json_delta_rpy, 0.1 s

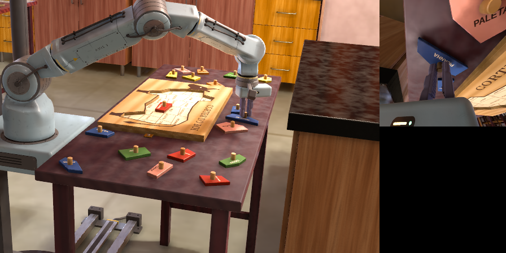R 667 229 28, 0 -1 -100, -86 -51 0, 11. Base. Camera 849 -1406 575, -20 92 -35, 97 23 5

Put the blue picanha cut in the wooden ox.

{"arm": {"position": {"x": -0.2, "y": -0.4, "z": 4.1}, "grip": 0.12}}
